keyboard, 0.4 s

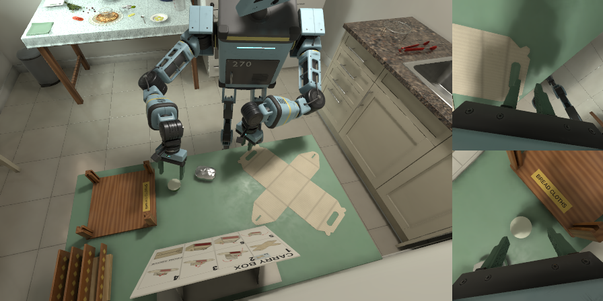R -206 803 433, -11 93 -36, -96 -1 27, 78. L 114 819 594, 0 100 0, -71 0 70, 29. Base. Camera 873, 2 82 57, 100 -2 0

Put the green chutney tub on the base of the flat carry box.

R> d4 f9 s7 x3 L> d2 f5 s2
